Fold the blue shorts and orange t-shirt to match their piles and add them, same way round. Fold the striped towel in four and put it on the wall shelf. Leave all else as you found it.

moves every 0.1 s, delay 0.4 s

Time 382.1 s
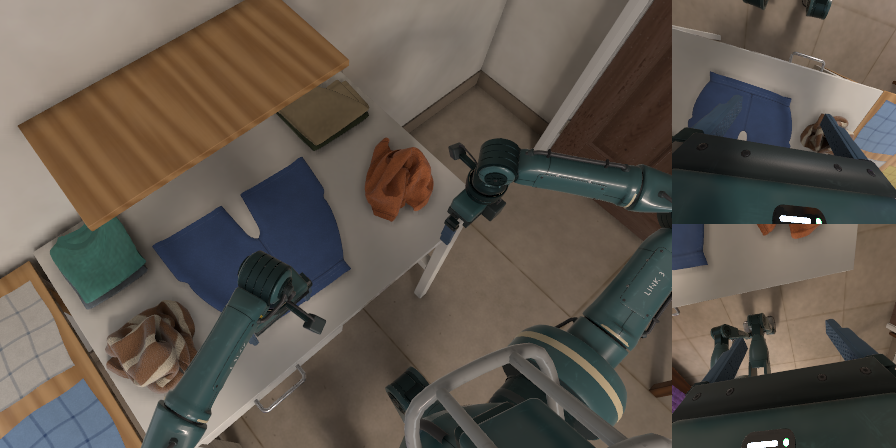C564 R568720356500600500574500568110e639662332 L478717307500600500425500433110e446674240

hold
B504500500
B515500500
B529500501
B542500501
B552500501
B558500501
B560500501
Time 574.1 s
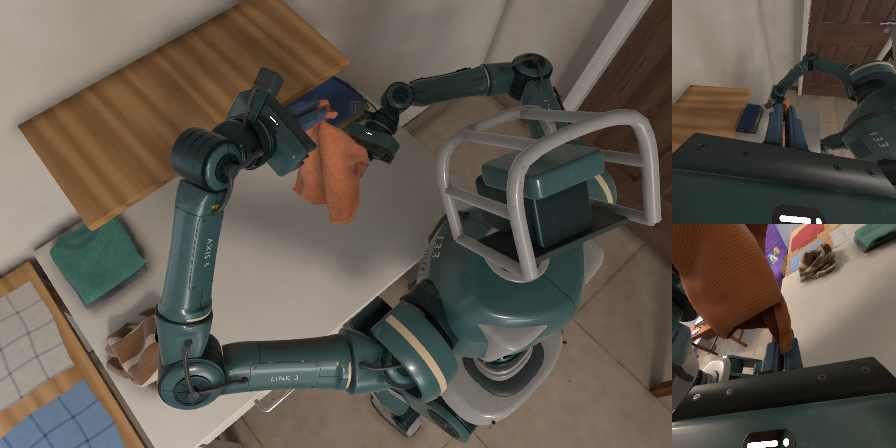C564 R511727384448533421432540562004e613707440 L496641362558545568565526428005e453673276

R513483512492507487500e515490499 L486508487500500499500
R514481513492508487500e517487498 L485510487
R514480512492509487500e519485498 L485511486500500499500e501512486
R514479512492509487500e518484497 L485512485e502514486
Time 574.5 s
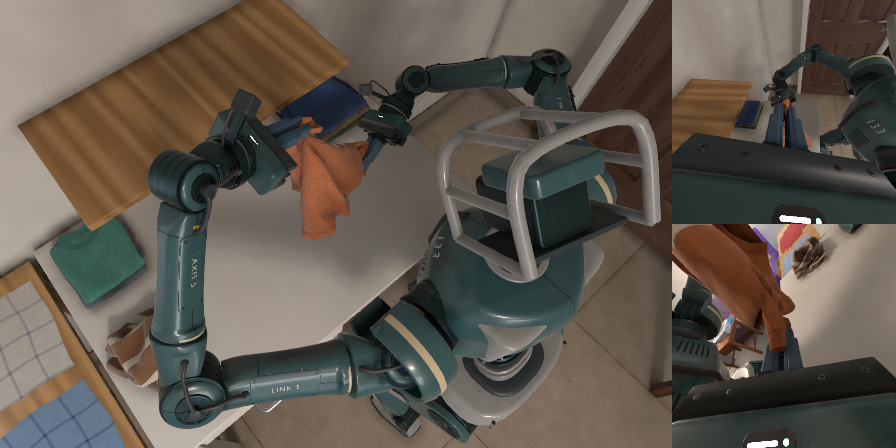C564 R517720389446535423449559563004e621704439 L490644357559544568564526428005e453676270

R514478512491509487500 L484514486500500499500
R514475511491509487500 L484513486500500498500
R514475510491509487500 L486515486
R513475509491509487500 L487516488499501498500
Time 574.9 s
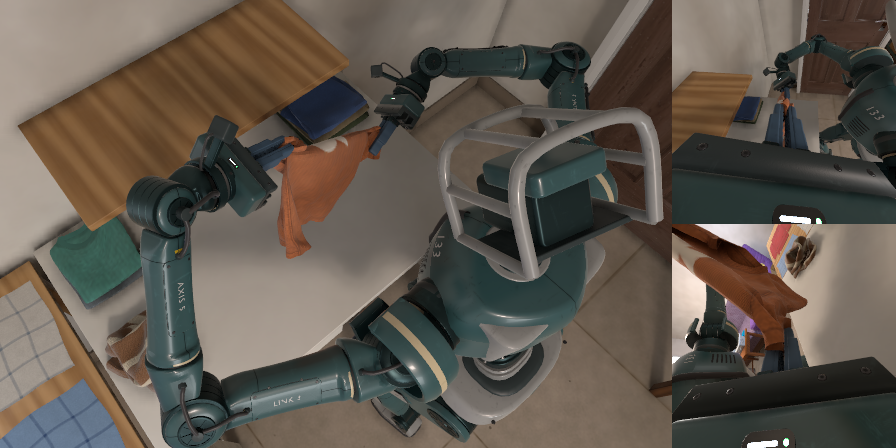C564 R523712395443536426470575559004e629698438 L484649351559543568565525428005e454681263

R511474508490509488500 L489517490
R509474506490509488500 L491518492500500498500
R506475505490509489500 L493518493
R504475502490509489500e504487497 L495517495500500498500
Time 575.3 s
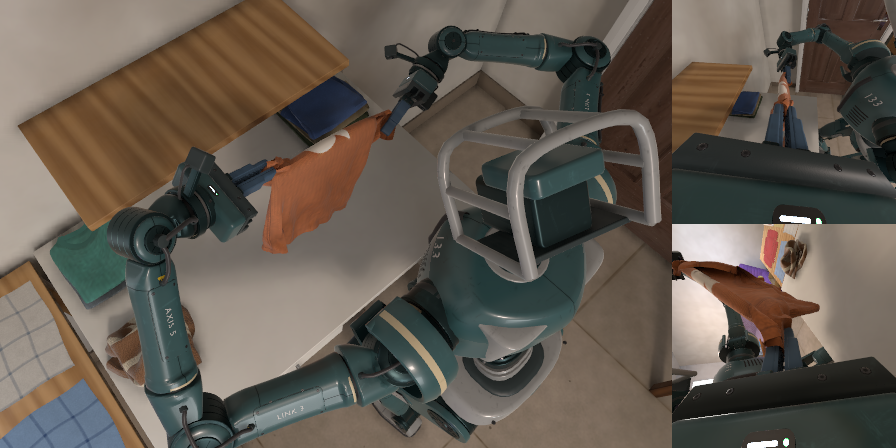C564 R529701399440538429494586551004e635693437 L477655345561541568565523428005e455686256

R502475501490509489500 L498518498
R501474499490509489500 L499520500499501499500
R499474498490509489500 L500521500499501498500
R497473497490509489500e494492501 L500523501
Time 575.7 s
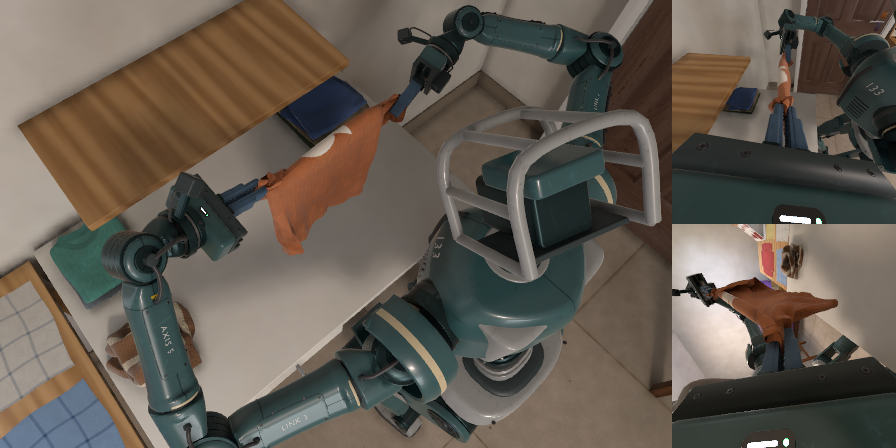C564 R532689401438537431515592536004e638688435 L474663343562539568566521428005e458690250

R496472495490509489500e493491501 L500524501500500498500
R496473495489510489500e491491501 L500524501500500498500
R496473494490510488500e491490501 L501525501499500498500
R495473494490510488500e491484499 L501526502499500498500
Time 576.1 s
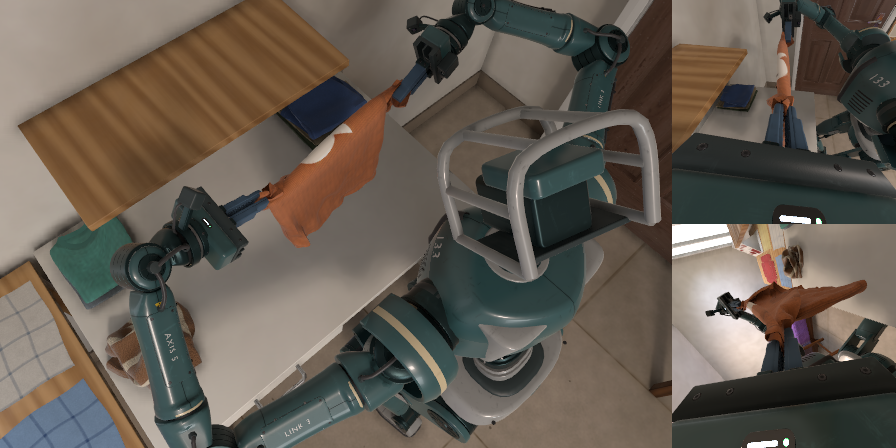C564 R531678400435538434534592519004e637683435 L474672343564538567565519427005e460692246

R494474493490510488500e491482498 L501526502500500498500
R494475493490510488500e489483498 L500525501500500498500
R493476493490510489500e487486499 L501524502499501498500
R493478492490510489500 L501523503499501498500
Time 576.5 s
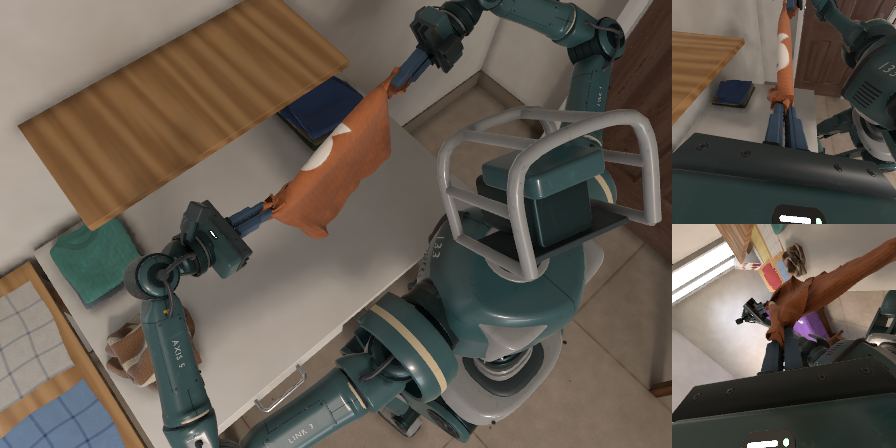C564 R529666398433540438551586499004e633678435 L475683344565536567566517427005e462694242

R493480492490509489500 L501522503
R493481492491509489500 L503521503500500499500
R491483490490509490500e486487497 L504520505500500498500
R490483489490509490500e485488497 L506519506
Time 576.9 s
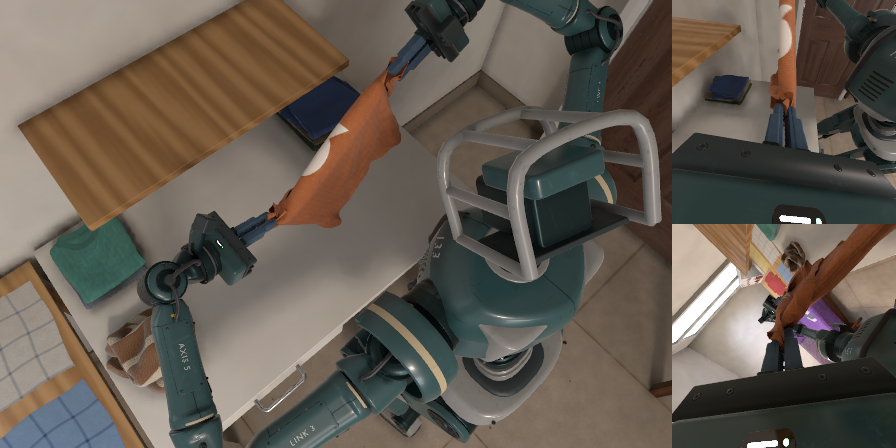C564 R526656394431542441564574479004e628671434 L475694345567534566566514426005e463695240

R488484489489510490500 L508519509499500499500
R487484487489510491500e486485494 L510518510499500499500
R486485485489510491500e484487495 L512518511499500499500
R485485485489510491500 L512518513499500499500
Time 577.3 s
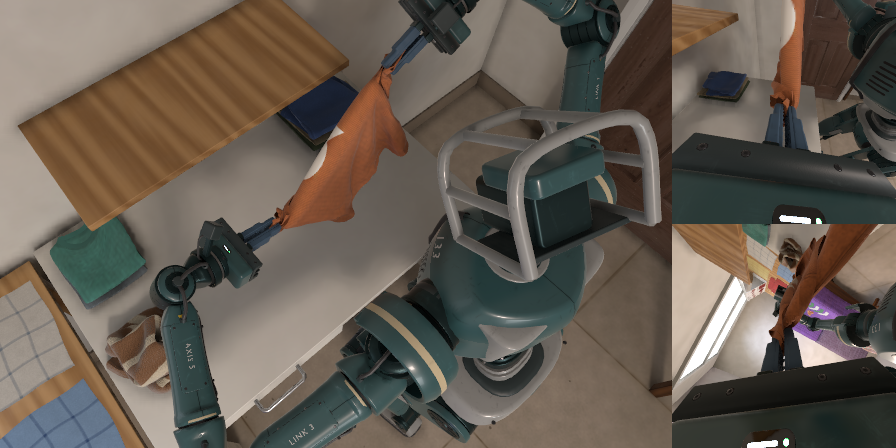C564 R522648390431545443571558460004e622664433 L477702347568532566566513426005e464696240

R484486484488510491500 L513517514499500499500
R484488484488510491500 L514516514499500499500
R487491486490509493500 L512513512500500499500
R491494490493507495500 L509509508500500499500
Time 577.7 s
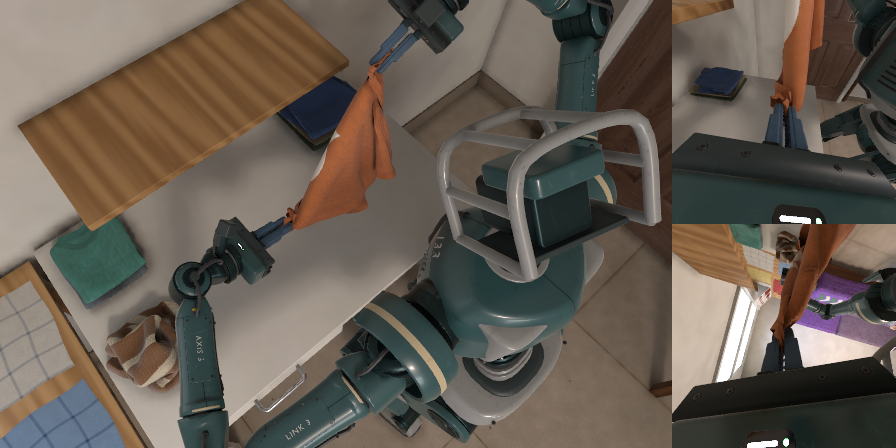C564 R516641384429546446571540441004e615657430 L482710352568532566566511426005e462697243

R496496495 L505504504
R499498499499501499500
hold
hold
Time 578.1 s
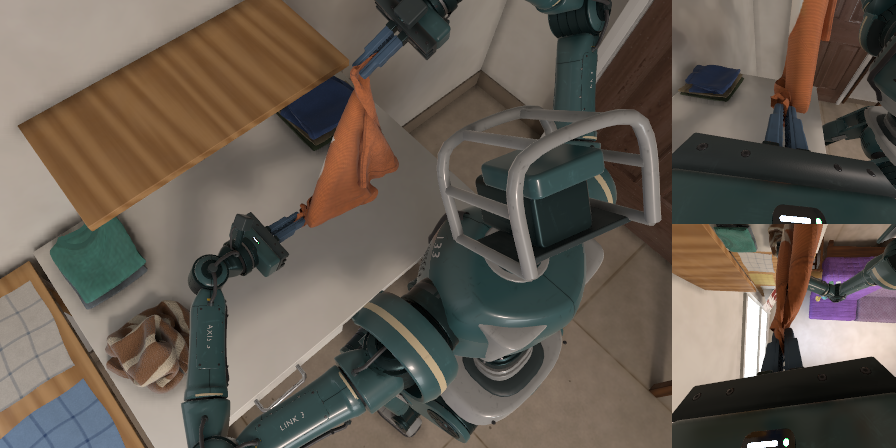C564 R510638378428546448566522428004e610651426 L487716357569531566566509426005e459699247

hold
hold
hold
hold
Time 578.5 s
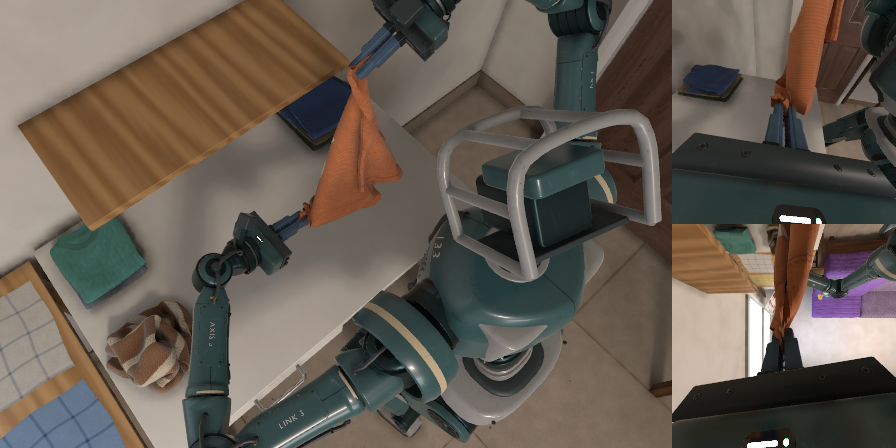C564 R510637377428546448565521427004e610651426 L487716358569531566567509426005e459699247

hold
hold
hold
hold
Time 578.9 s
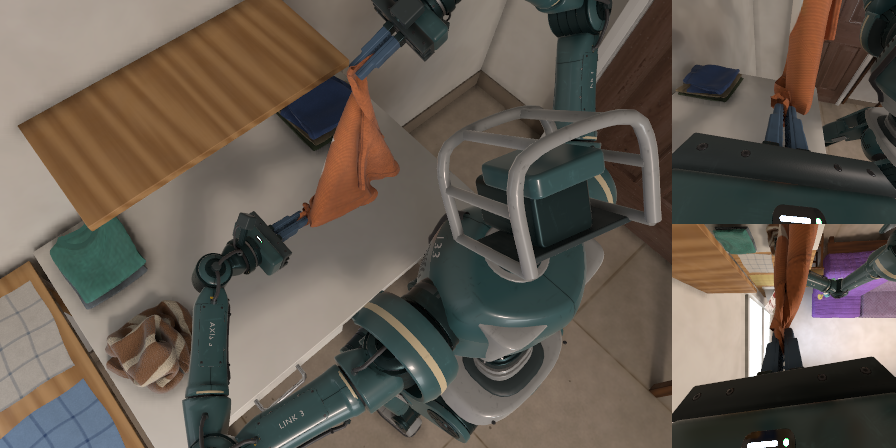C564 R510637377428546448565521427004e610651426 L487716358569531566567509426005e459699247

L499502499500500500540
L498503498500500500540
L498502499499500500540
L499500500500500500533
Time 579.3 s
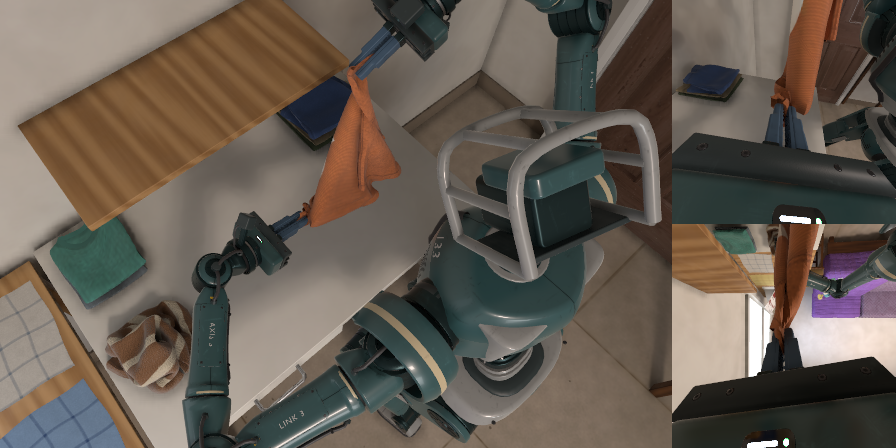C564 R510637377428546448565521427004e610651426 L487716358569531566567509426005e459699247

hold
L500500500500500500500
hold
hold
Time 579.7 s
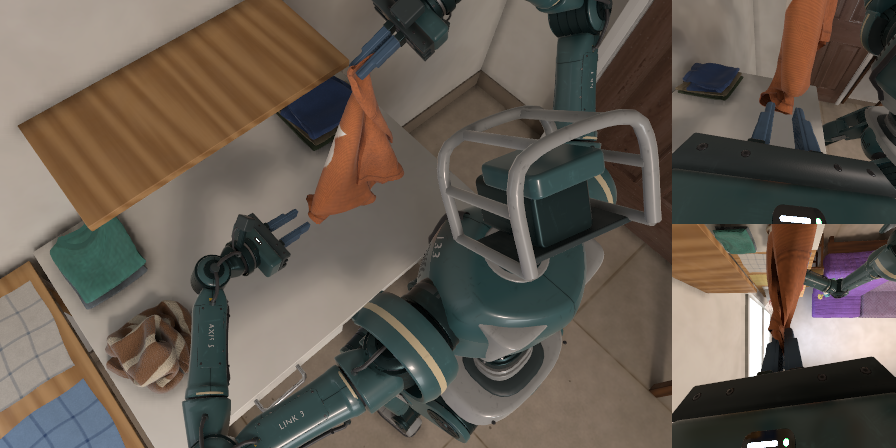C564 R510637378428546448565521427004e610651426 L487717357569531566567509426035e459699247

hold
hold
L496501496500500500504
L491502491500500500511
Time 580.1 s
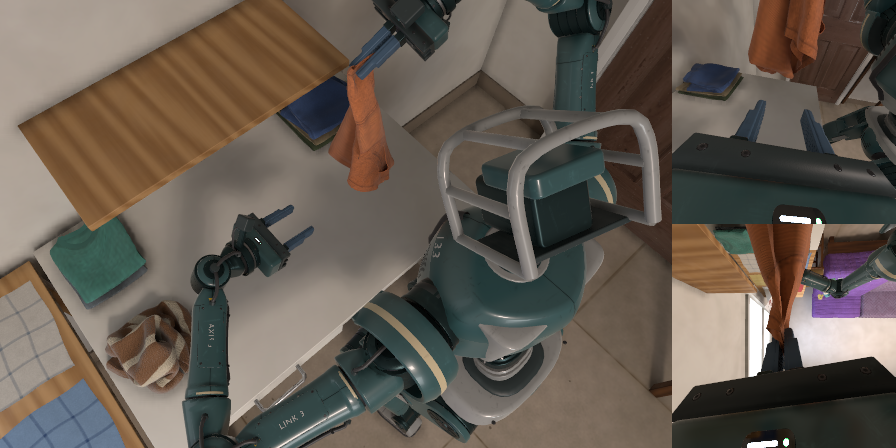C564 R510637378428546448565521427004e610651426 L487717357569531566567509426050e459699247

L485503486501500499500
L482504483501500499508
L480505481
L480505481500500499508
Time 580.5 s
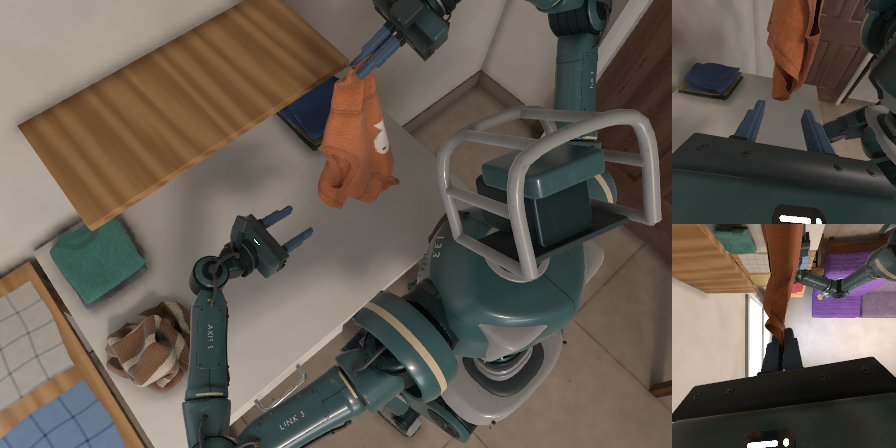C564 R510637378428546448565521427004e610651426 L485717355569531566567509426061e460699245

L480505481
L480505482501500499503
L484504485
L489503489
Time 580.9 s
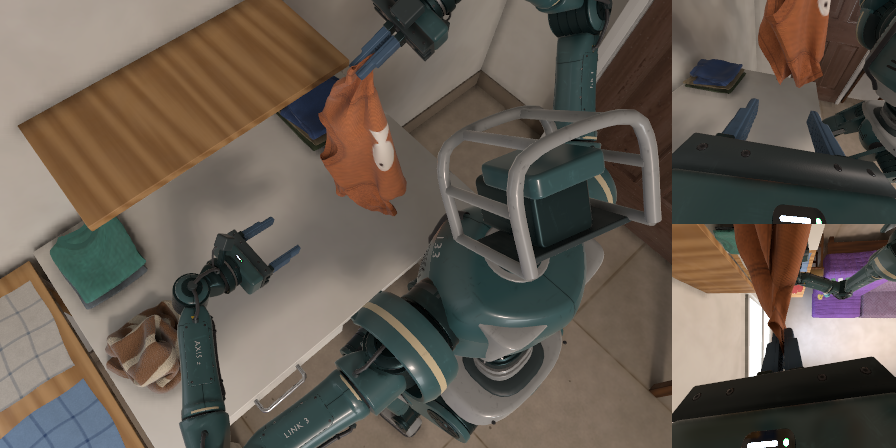C564 R510637378428546448565521427004e610651426 L476719348569529566567509426077e463698240

R500500500 L494502495
hold
L500500500
hold
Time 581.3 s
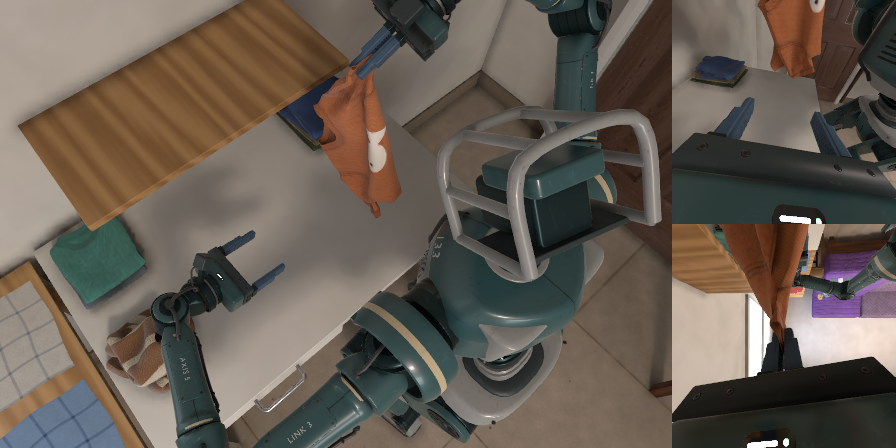C564 R510637378428546448565521427004e610651426 L469721341569528567567509426080e465697238

hold
hold
hold
hold
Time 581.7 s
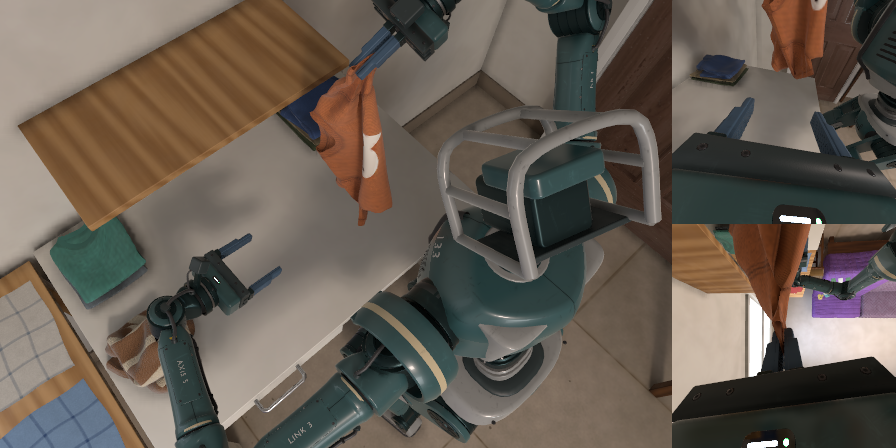C564 R510637378428546448565521427004e610651426 L469721341569528566567509426080e465697238

hold
hold
hold
hold
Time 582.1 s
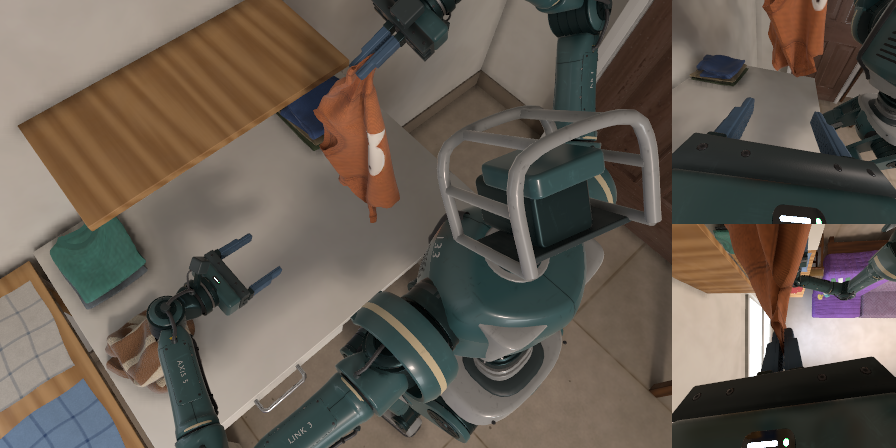C564 R510637378428546448565521427004e610651426 L469721341569528566567509426080e465697238

hold
hold
hold
hold
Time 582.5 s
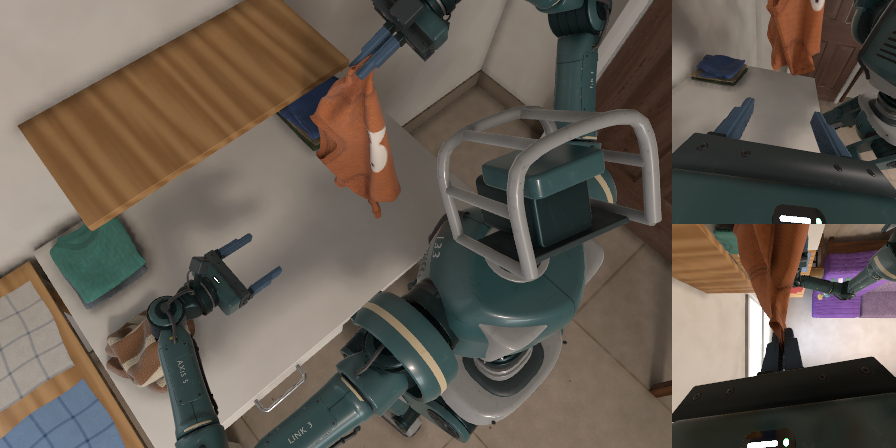C564 R510637378428546448565521427004e610651426 L469721341569528566567509426080e465697238

hold
hold
hold
hold
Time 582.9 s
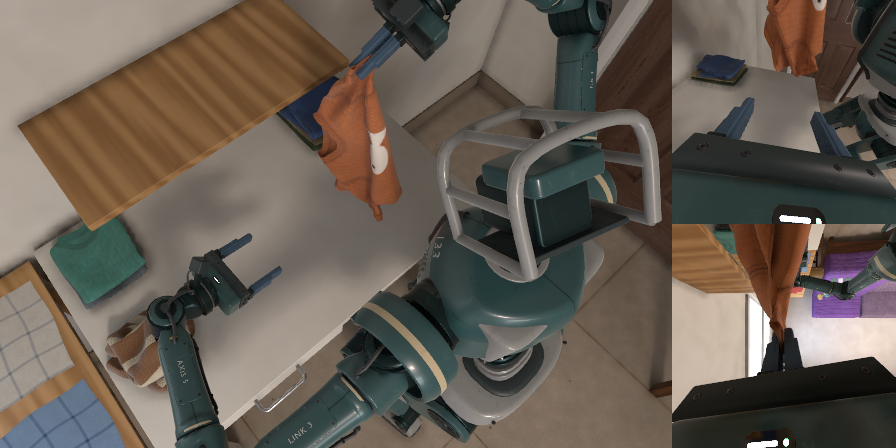C564 R510637378428546448565521427004e610651426 L469721341569528566567509426080e465697238

hold
hold
hold
hold
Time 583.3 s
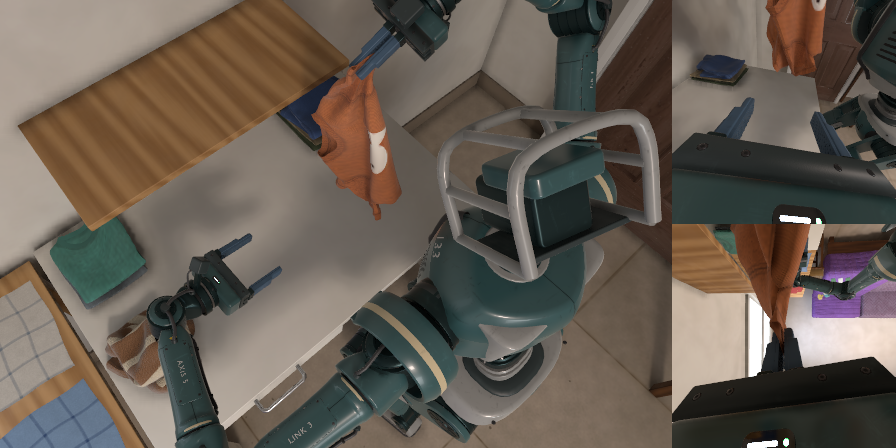C564 R510637378428546448565521427004e610651426 L469721341569528566567509426080e465697238

hold
hold
hold
hold
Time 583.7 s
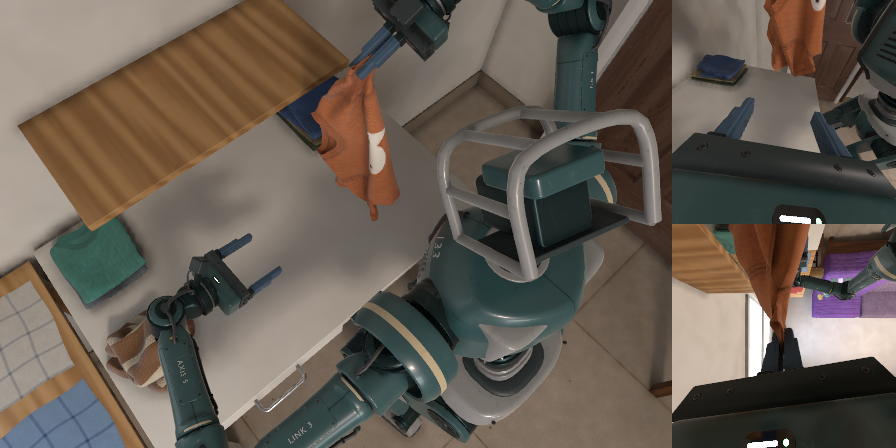C564 R510637378428546448565521427004e610651426 L469721341569528566567509426080e465697238

hold
hold
hold
hold
hold
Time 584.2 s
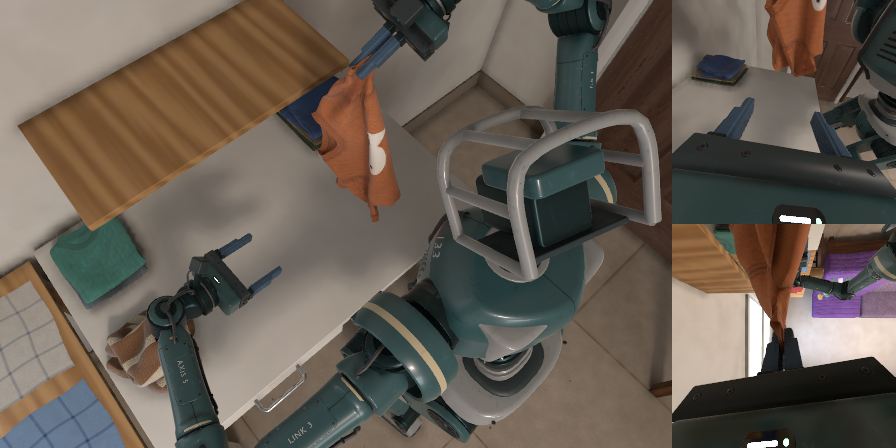C564 R510637378428546448565521427004e610651426 L469721341569528566567509426080e465697238

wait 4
L506502506500502499497
L513504513500504498493
L520507520500506497500
L525508524500508497495
L527509526500509497500e483509527
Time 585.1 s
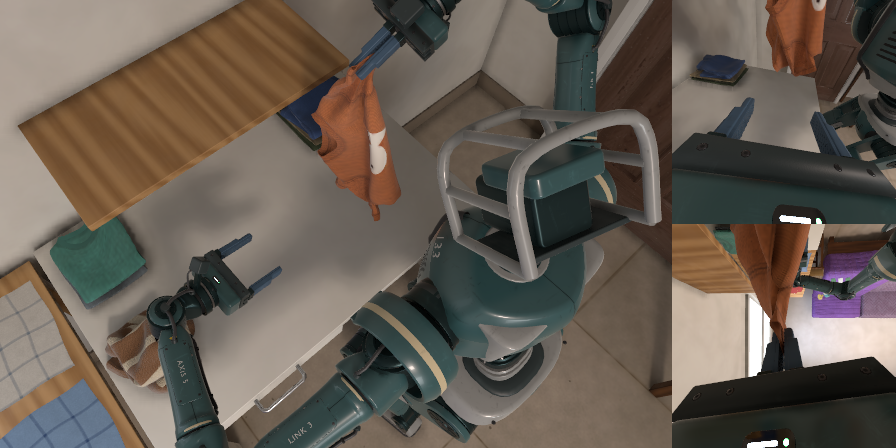C564 R510637377428546448565521427004e610651426 L469721341570528566567509426080e465697239

L527509526499508497495e484508530
L527508527499508496500e485510532
L527508526500508496495e487513533
L527508526500508496500e488511536
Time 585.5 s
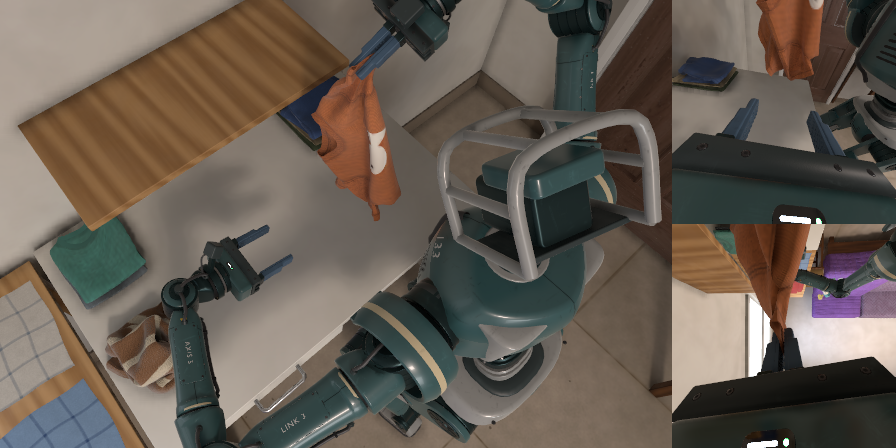C564 R510637377428546448565521427004e610651426 L478724350577525559559506420068e458701248

L526508526500508497497e490511536
L521507521500506498500
L515505514500504498500
L507502507500502499500
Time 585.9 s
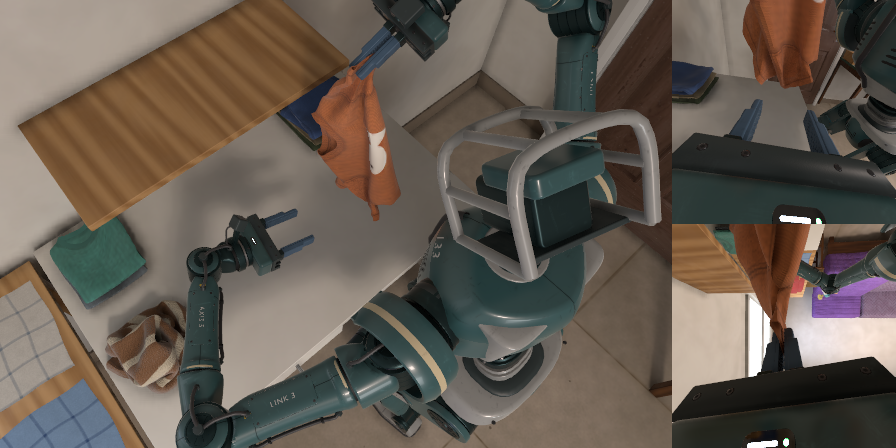C564 R510637378428546448565521427004e610651425 L490727361585520548549502413058e453706263

hold
L500500500
hold
hold
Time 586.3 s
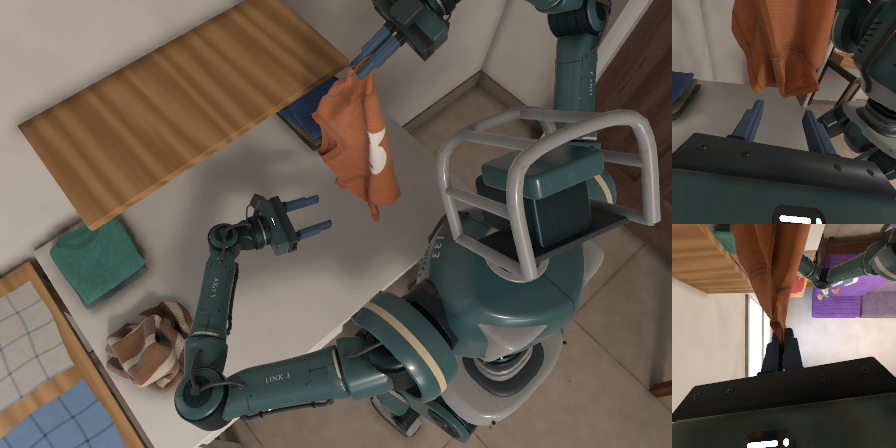C564 R510637377428546448565521427004e610651425 L499730369590517540541500409055e451709273

L503500502500500500497
L507501504500500500494
L512501507
L515501508500500500497
L517502509
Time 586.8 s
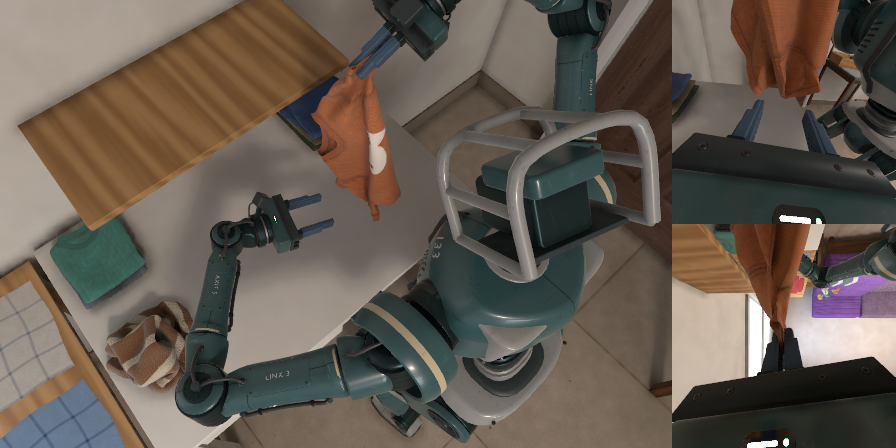C564 R510637377428546448565521427004e610651425 L499730370590517540541500409052e451709273

L517502509499500500497
L517502508
L516502508500500500497
L517502508
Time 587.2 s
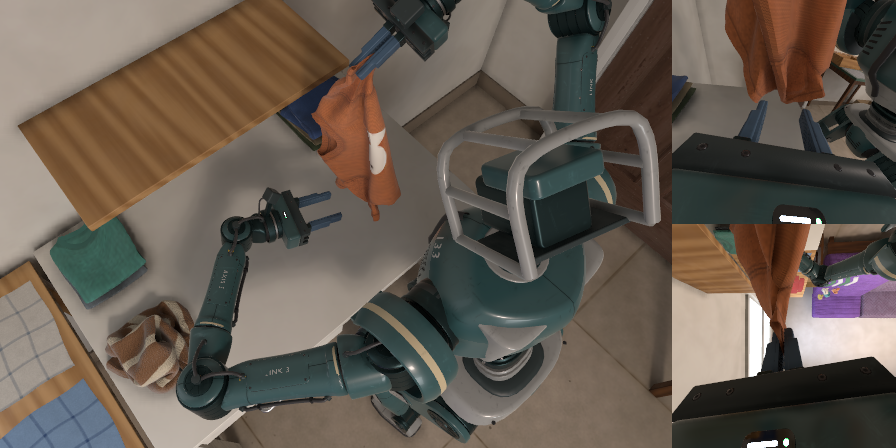C564 R510637378428546448565521427004e610651425 L505731373590517540541500409046e450711277

L517502507
L517503506e500501510
L516504506500500500496e500501510
L514503505e500501509
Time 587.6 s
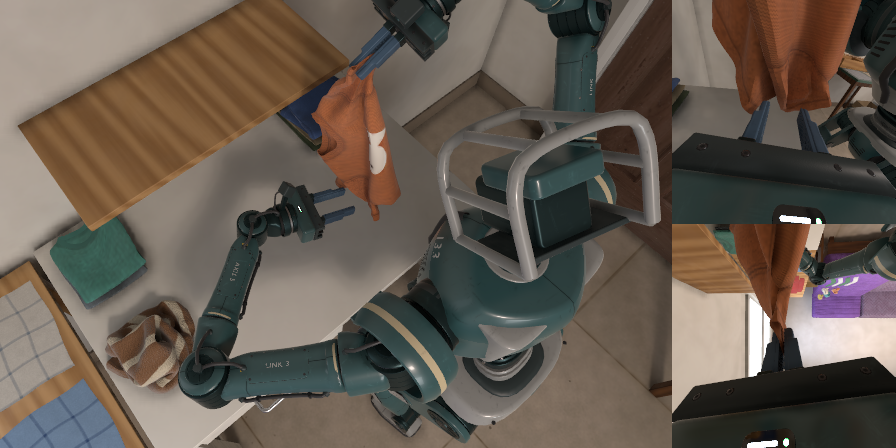C564 R510637378428546448565521427004e610651425 L513732377590518540541500409040e450712281

L510502504
L505501502
hold
hold
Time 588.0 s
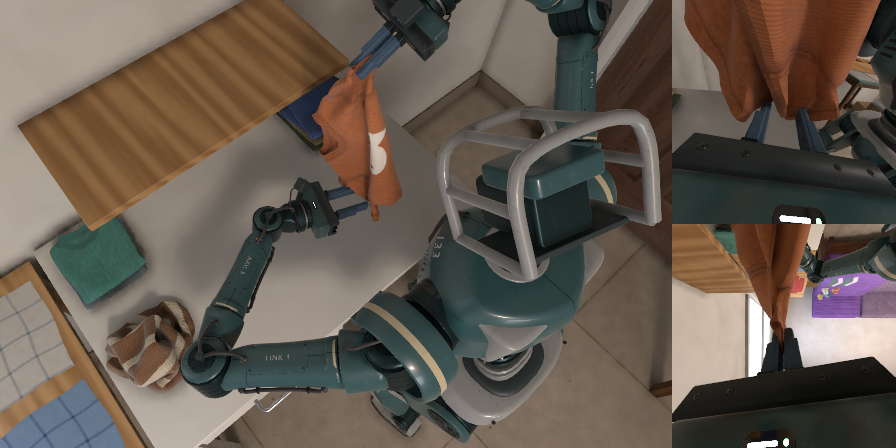C564 R510637378428546448565521427004e610651426 L520733379590518540540500409036e450713285

hold
hold
hold
L500500500500500500490
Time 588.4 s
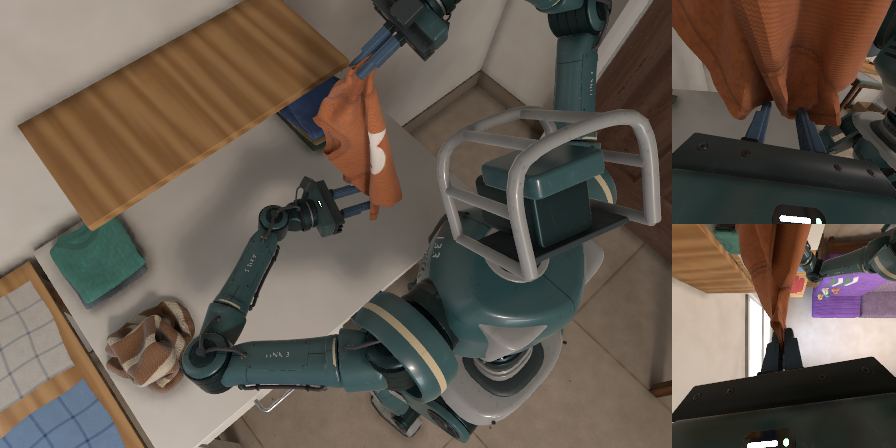C564 R510637378428546448565521427004e610651425 L521733380590518540541500409036e450713286

hold
hold
L500500500500500500497
hold
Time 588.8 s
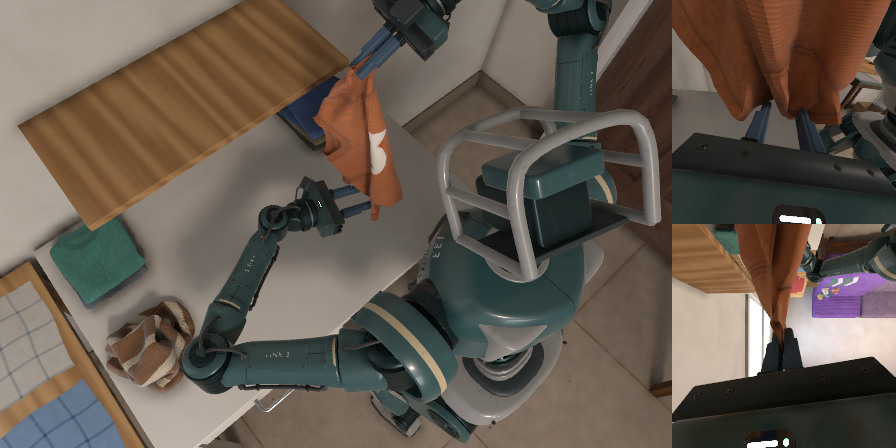C564 R510637378428546448565521427004e610651425 L521733380590518540541500409030e450713286

hold
L500500500500500500490
hold
hold
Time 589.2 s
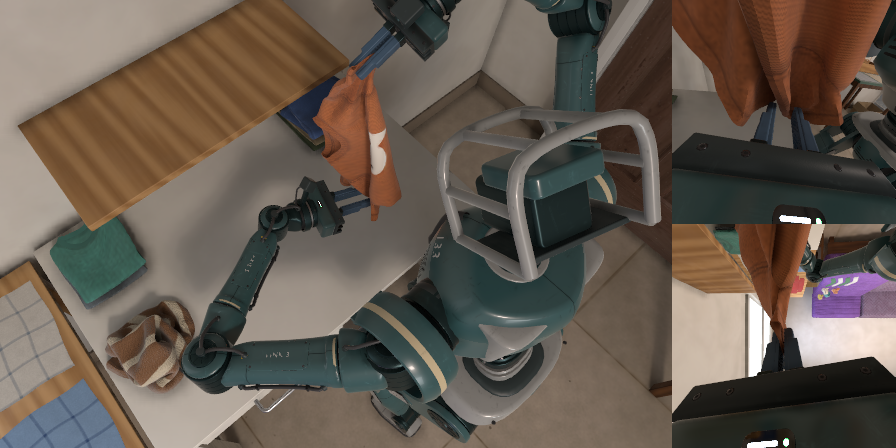C564 R510637378428546448565521427004e610651425 L521733380590518540541500409023e450713286

hold
L500500500500500500494
L500500500500500500494
L500500500500500500495
hold
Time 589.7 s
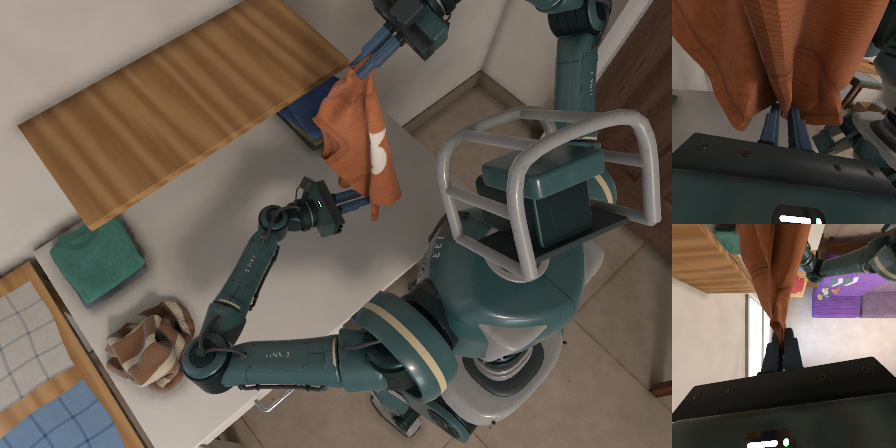C564 R510637378428546448565521427004e610651425 L521733380590518540541500409013e450713286

hold
hold
hold
hold
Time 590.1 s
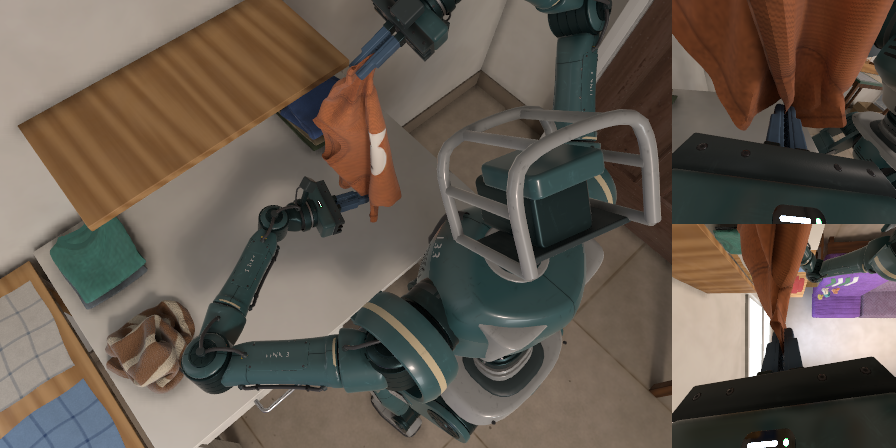C564 R510637378428546448565521427004e610651425 L521733380590518540541500409003e450713286

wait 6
R503500502 L494498495500499501500
R506500505 L487497490501498501500
R509500507 L481495484501497502500
R512501509 L477493480500497503500
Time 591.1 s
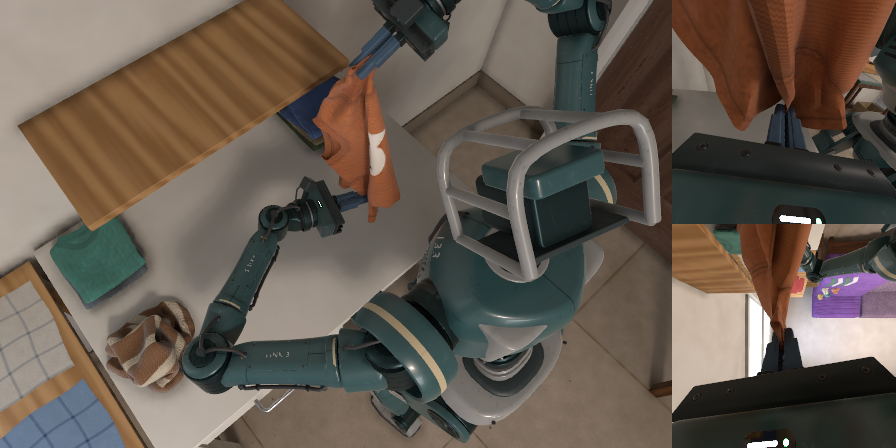C564 R510637378428546448565521427004e610651425 L521733380590518540541500409002e450713286

R514501511 L476490480500497504500
R515501511 L477488481500496504500
R515502512 L478487481500496504500
R515502512 L479486482500497505500
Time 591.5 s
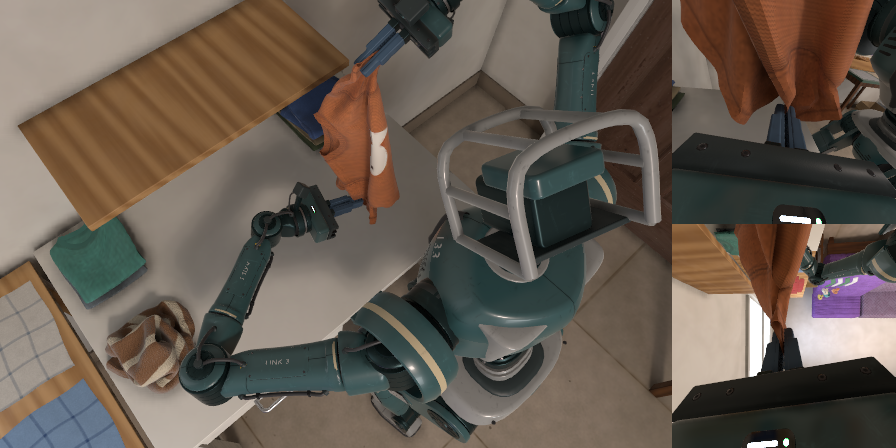C564 R513637380428546448565521427004e613653427 L515732375588519543544501410002e450710276

R516503512e515506502 L481485484499497505500
R518503513e517507502 L483484485498496505500
R520504514e517509503 L484481486499496505500
R520506515e517511503 L484478486499497506500
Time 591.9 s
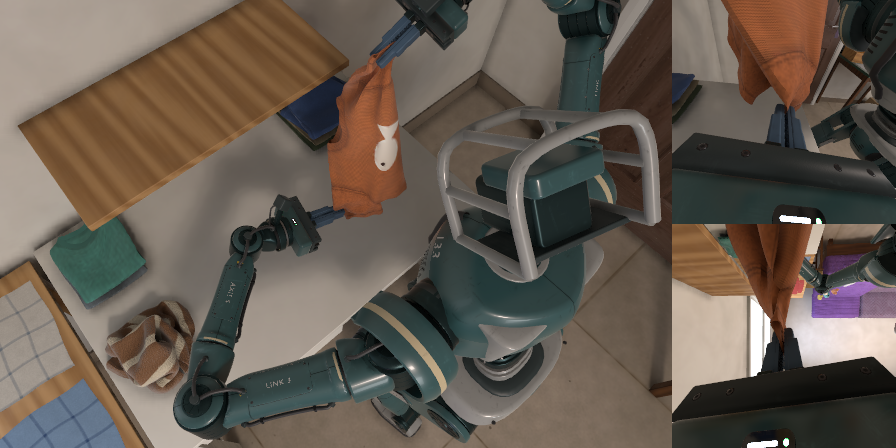C564 R519638385428546448565521427004e619656429 L504727366584525548549505413002e452705264

R521508516501500499500 L484476486498497506500
R522508516 L485474485498496506500
R522509515501500499500 L487472486499496507500
R522510515501500499500 L489471487499497507500
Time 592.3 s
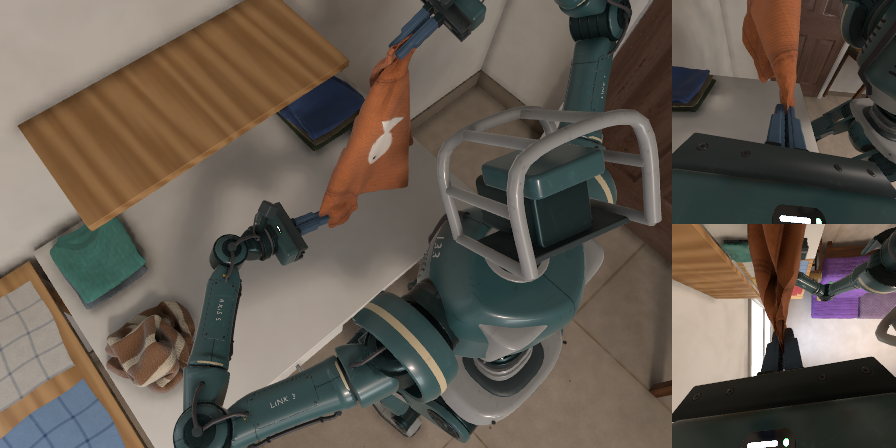C564 R527640391428546449565521427004e627660430 L497719360579532552553507415002e455699255

R521512515 L490470489498497507500
R520513513501500498500 L491471491498496507500
R519513512 L494471492498496507500
R518514511 L495471493498496507500
